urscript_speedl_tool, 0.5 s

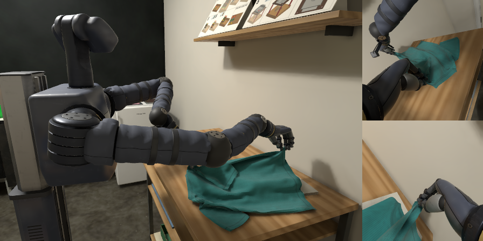R 418 361 906, 46 88 11, 66 -42 63, 0, tips 15 44 124, 22 50 125, 5 51 126, -13 47 121, -28 49 109. L 36 395 821, 14 99 3, -95 13 28, 0, tips 12 -44 124, 21 -51 126, 4 -48 124, -12 -47 122, -28 -49 109. Base. Camera 1300, 0 26 97, 100 1 0

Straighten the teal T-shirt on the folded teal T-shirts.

speedl(in_tool([0.048, 0.009, 0.027, 0.03, 0.01, 0.04]), a=5) # right
rq_move(255) # right
set_thumb([0.000, 0.000, 0.000]) # right
set_index([0.000, 0.000, 0.000]) # right
set_middle([0.000, 0.000, 0.000]) # right
set_ring([0.000, 0.000, 0.000]) # right
set_little([0.000, 0.000, 0.000]) # right
speedl(in_tool([-0.035, 0.025, 0.035, -0.06, 0.03, -0.03]), a=5) # left
rq_move(255) # left
set_thumb([0.000, 0.000, 0.000]) # left
set_index([0.000, 0.000, 0.000]) # left
set_middle([0.000, 0.000, 0.000]) # left
set_ring([0.000, 0.000, 0.000]) # left
set_little([0.000, 0.000, 0.000]) # left
set_base([0.000, 0.000, 0.000])
